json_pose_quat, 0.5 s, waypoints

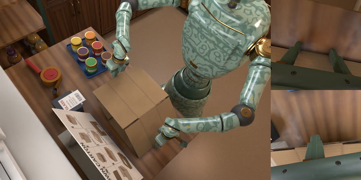R 594 -185 132, 16 -3 -99, -99 0 -16, 0. L 590 216 12, 0 0 -100, 100 1 0, 70. Base. Camera 977 321 1054, -38 -34 -86, -77 63 9
{"right": {"position": [0.594, -0.185, 0.132], "rotation": [0.047, -0.704, 0.706, -0.070], "gripper": 0.000}, "left": {"position": [0.590, 0.216, 0.012], "rotation": [0.000, 0.704, 0.710, 0.000], "gripper": 0.070}, "base": [0.000, 0.000, 0.000]}

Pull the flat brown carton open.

{"right": {"position": [0.591, -0.083, 0.186], "rotation": [0.134, -0.693, 0.694, -0.145]}, "left": {"position": [0.590, 0.217, 0.015], "rotation": [0.150, 0.689, 0.693, -0.151]}, "base": [0.000, 0.000, -0.001]}
